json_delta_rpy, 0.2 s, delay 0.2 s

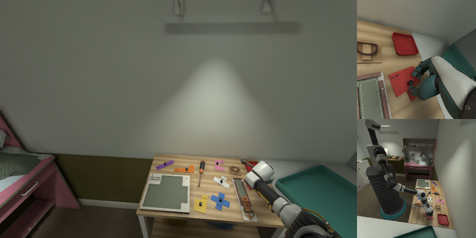R 297 -738 44, 0 0 -100, 17 -98 0, 26, tips 15 26 124, 24 67 125, 7 68 125, -10 40 66, -21 39 60. Base. Head -31 29. Camera 68 -54 777, 75 -45 -48, -52 -86 0

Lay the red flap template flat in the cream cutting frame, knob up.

{"arm": {"position": {"x": 0.9, "y": -0.6, "z": -7.6}, "grip": 0.13, "thumb": {"thumb_x": 0.1, "thumb_y": 3.8, "thumb_z": -0.2}, "index": {"index_x": -0.1, "index_y": -4.2, "index_z": -0.1}, "middle": {"middle_x": 0.0, "middle_y": -3.5, "middle_z": 0.1}}}
